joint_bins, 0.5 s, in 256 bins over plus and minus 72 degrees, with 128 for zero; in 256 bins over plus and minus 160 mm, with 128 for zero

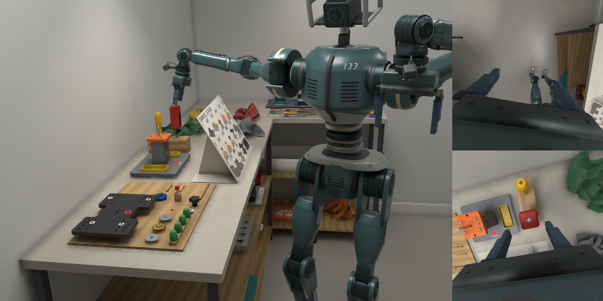R joints 98 130 -80 70 79 -89 3, 8 -790 254, 10 -22 -97, -91 -42 0, 70. L joints 131 51 -116 86 -66 99 -149, 476 325 392, 0 0 -100, 0 -100 0, 110. Torso joints 490. Base. Camera 1488 565 673, -76 -56 -32, -58 81 -4

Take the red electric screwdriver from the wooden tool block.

129 129 126 128 128 129 127 163 128 128 128 128 128 128 128 255 128 128 128 128
